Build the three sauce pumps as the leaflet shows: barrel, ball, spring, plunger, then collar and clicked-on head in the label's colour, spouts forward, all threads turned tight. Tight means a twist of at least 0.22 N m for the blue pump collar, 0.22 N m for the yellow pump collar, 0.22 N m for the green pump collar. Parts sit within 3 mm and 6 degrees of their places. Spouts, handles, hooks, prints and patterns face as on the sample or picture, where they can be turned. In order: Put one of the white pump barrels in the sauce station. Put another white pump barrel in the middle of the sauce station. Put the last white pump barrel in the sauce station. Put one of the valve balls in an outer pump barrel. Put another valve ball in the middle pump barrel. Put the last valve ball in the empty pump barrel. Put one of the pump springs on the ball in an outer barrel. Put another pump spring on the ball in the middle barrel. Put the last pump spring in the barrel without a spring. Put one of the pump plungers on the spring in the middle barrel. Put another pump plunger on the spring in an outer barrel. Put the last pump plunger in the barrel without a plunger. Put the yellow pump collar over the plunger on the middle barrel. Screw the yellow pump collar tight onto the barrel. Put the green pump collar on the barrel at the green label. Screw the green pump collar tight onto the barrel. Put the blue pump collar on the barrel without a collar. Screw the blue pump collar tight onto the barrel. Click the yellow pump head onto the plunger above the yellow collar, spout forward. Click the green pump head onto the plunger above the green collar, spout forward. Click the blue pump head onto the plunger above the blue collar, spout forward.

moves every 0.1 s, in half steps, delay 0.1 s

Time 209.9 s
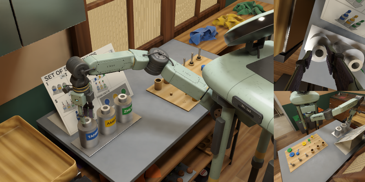C537 R440720497500600500537500593036e515681542

R502498502
R509484511
R520472523
R543470551
R565476579500502500500
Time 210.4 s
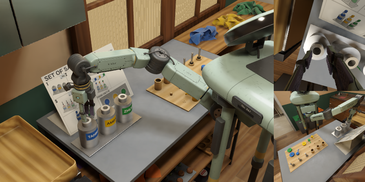C537 R443716501500600500537500593036e519678547

R580486596
R583492600500504498500
R585498602500504498500e588504588
R587500602500504498500
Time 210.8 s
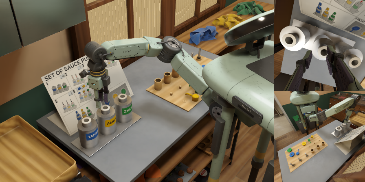C537 R459713520499600501539500592036e537676566

R589502604498504498500
R587504602498504498500
R587506604500506498500
R587506604500506498500
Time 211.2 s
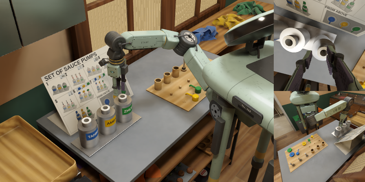C537 R477714542499600500542500591036e558679581

R587506602500504498500
R587508604500504498500e602528537
R587510604500504498500e600532531
R585510602500506498500e597524519
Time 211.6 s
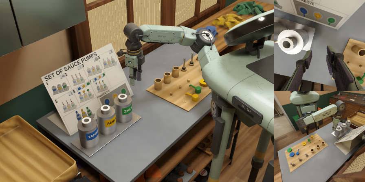C537 R495715563499600500545500589036e580684589

R587510604e608500503
R587510602500504498500e603498495
R584510598500504498500e588512496
R585514602500506498500e589500486
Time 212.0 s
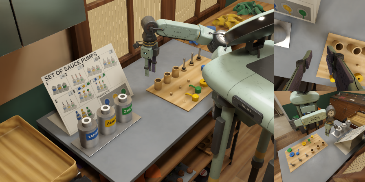C537 R513717584500600500548500588036e601686589

R583512600502506500500e581494481
R585512600e571508485
R585514600502504500500e559522490
R585516602500504498500e554498480
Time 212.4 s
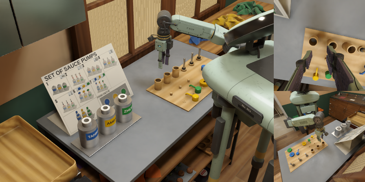C537 R531720605500600500550500586036e617687586

R583516600500504498500e544490479
R583516600502506500500
R582520598502506500500
R578524593
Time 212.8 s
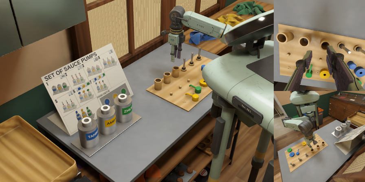C537 R549723627500600500554501584036e625688583

R561522574502504500500
R539520549
R518512525
hold
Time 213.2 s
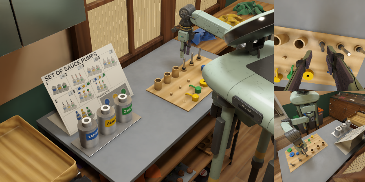C537 R561728641499600500556501583036e626691583

R500500500500500498500
hold
hold
R498524500500500500491
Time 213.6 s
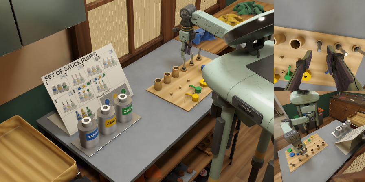C537 R561728641500600500556500583036e626691583

R500546500
R502552500
R500540500
R500522498
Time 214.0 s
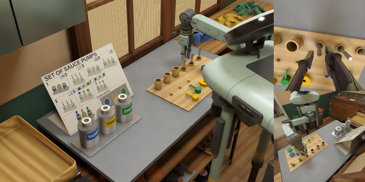C537 R561736641500600500556500583028e628695584

hold
hold
hold
R500500500500500500472
hold
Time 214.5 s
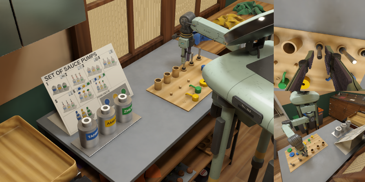C537 R561738641500600500556500583027e628696583

hold
hold
hold
hold
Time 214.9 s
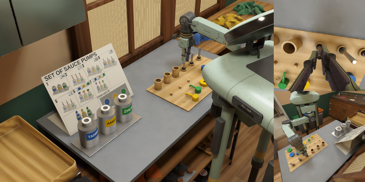C537 R561738641500600500556500583010e628696583

hold
hold
hold
hold
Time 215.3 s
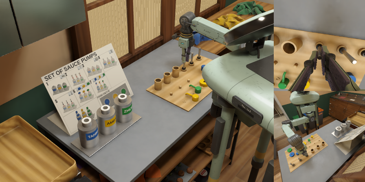C537 R561738641500600500556500583009e628696583

hold
hold
R498478500
R496454496
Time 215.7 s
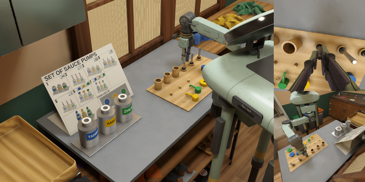C537 R561738641500600500556500583009e628695583

R485434479
R475426458
R456428433
R442436414
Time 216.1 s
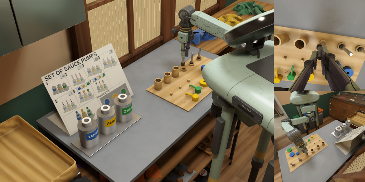C537 R557724635500600500556500583009e626687582

R431444399
R427452395
R425460395
R421464394
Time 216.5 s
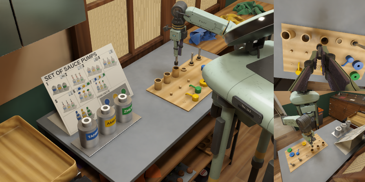C537 R543713614500600501556499583009e621679580

R419468392
R417470392
R417476394
R417478396e425492515
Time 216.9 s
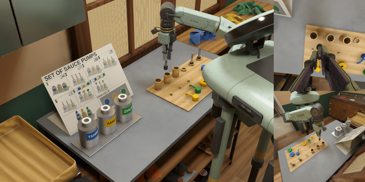C537 R527706592501600500556499583009e610671580

R415480396e415496516
R415484398e407498512
R411484396e395494505
R413486400e396492495
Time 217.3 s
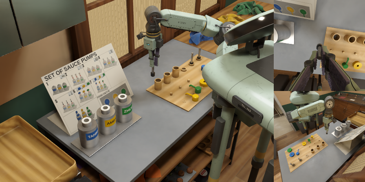C537 R509702570501600500556499583009e590670582

R411488400e386500490
R409490400e385498480
R405492399e377508476
R406494403e380508466
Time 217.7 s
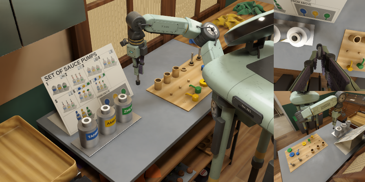C537 R490700549501600500556499583009e565670578

R404500403e387502452
R404502403
R408506408
R417512420
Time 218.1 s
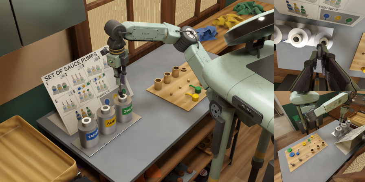C537 R470700529501600500556499583009e543669566

R436520442
R458524465
R481518487
hold
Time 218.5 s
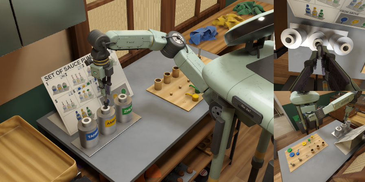C537 R458704517501600500556500583009e533671559

hold
hold
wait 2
R500502500
R498506500
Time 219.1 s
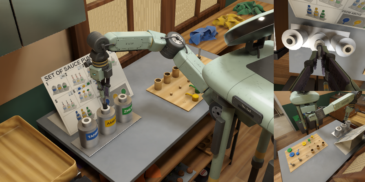C537 R458704517500600500556500583009e533671559

R498510500
R500510500
R500510500
R500510500
